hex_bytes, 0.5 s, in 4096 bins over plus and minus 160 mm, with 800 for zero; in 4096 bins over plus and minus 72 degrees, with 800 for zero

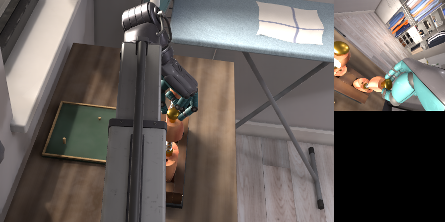R 83 779 816, -13 97 -19, 97 9 -21, 24, tips 15 28 122, 24 66 122, 6 68 123, -8 29 64, -16 31 56. Base. Camera 1053, 6 69 72, 100 -9 0

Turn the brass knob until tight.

7FD7F68017687B0556A0C80C7A680380386180080085480980180182B7EB7FF816800800800
